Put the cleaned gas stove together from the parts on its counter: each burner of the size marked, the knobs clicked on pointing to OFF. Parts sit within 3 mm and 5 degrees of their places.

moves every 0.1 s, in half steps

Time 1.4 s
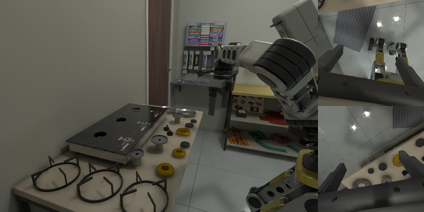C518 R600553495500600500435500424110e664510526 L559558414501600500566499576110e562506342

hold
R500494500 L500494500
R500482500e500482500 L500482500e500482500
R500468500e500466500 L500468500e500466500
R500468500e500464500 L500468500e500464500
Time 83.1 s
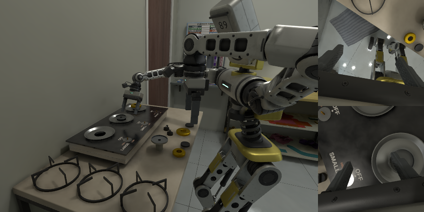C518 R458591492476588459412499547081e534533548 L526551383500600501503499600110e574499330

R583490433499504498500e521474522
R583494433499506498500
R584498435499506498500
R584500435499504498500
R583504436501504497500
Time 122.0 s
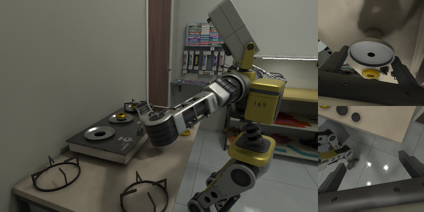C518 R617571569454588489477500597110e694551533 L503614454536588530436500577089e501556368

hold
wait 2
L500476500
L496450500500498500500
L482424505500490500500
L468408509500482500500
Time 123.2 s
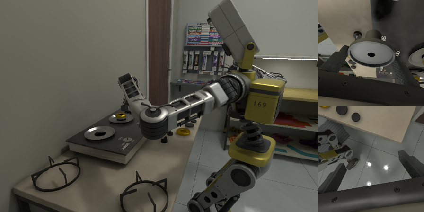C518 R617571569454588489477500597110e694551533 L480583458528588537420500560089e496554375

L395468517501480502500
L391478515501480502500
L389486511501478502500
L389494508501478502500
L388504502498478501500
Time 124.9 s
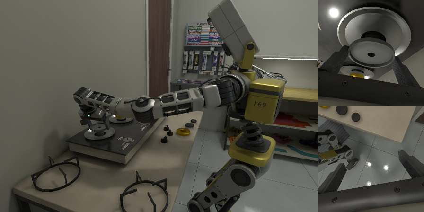C518 R617571569454588489477500597110e694551533 L425598457511588545403500524089e486554406

L500502500
L500504500
L500504500
L502504499
L502506499
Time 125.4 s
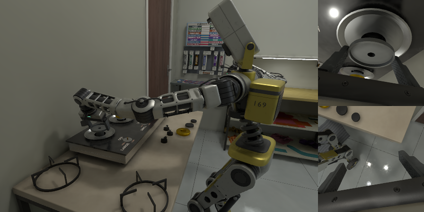C518 R617571569454588489477500597110e694551533 L425599457511588545403500524089e486555406

L500506500
L500508500
L500510500
L500512500
L500510500
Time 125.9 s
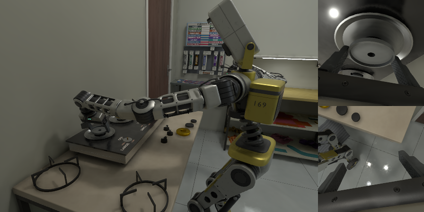C518 R617571569454588489477500597110e694551533 L425603457511588545403500524089e486556407

L500510500
L500508500
L500504500
hold
hold
L502500499500500500515
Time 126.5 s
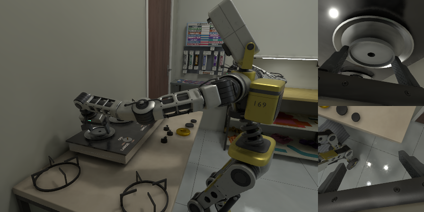C518 R617571569454588489477500597110e694551533 L425604457511588545403500524089e486556407

hold
hold
hold
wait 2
L500484500
L504466502
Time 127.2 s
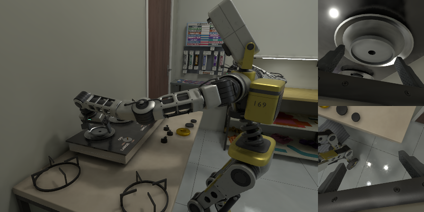C518 R617571569454588489477500597110e694551533 L425603457511588546403500524104e486556406

L529454512500502500500
L557450523
L580460530500504500500
L595474535500506500500
L602482537502506499500
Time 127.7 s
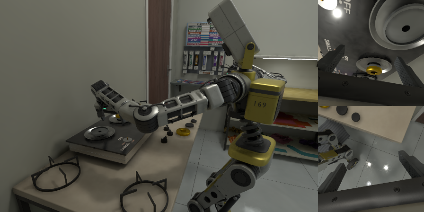C518 R617571569454588489477500597110e694551533 L444591464512589545404499528104e489558393

L603486539502504499500
L603492539502504499500
L603496539499506498500
L603498539499506498500
L603500539502506499500
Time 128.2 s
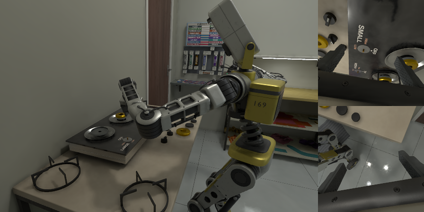C518 R617571569454588489477500597110e694551533 L473589475514589544405499532104e492560387

L602502537502506499500
L602506537
L600508539502504499500
L600512539500506500500
L600516539499506498500
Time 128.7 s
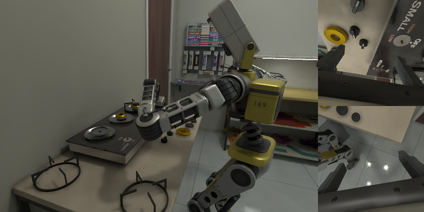C518 R617571569454588489477500597110e694551533 L501591485516588544407499536104e492565391

L599518537499506498500
L598524535500506500500
L596528536502504499500
L593536536502504499500
L590546533500506500500
